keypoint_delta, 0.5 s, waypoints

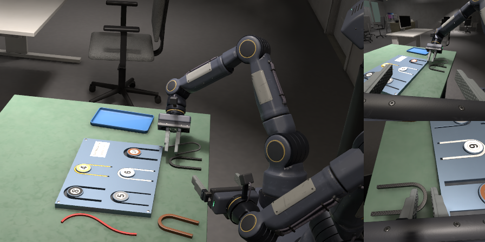R 42 946 1541, -5 64 -76, -100 0 6, 22. L 154 772 1125, -34 7 94, 94 10 34, 110. Camera 989, 4 48 88, 100 -8 0

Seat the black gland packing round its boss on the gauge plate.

R499526487 L500500500500500500500500500
